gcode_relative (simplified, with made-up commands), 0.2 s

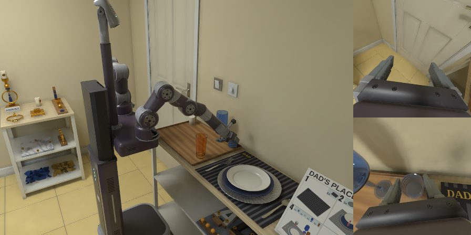R 657 -223 861, 74 21 -64, 27 -96 1, 57. L 220 527 945, 73 45 -51, 55 -84 3, 94. Base. Camera -440 -1309 1674, 48 78 -40, 85 -52 0

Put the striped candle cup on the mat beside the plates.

T1 G91 G1 X-0.1 Y-4.0 Z22.3 A0.0 B0.1 C-0.3 S47.2
T2 G91 G1 X0.3 Y-0.1 Z0.0
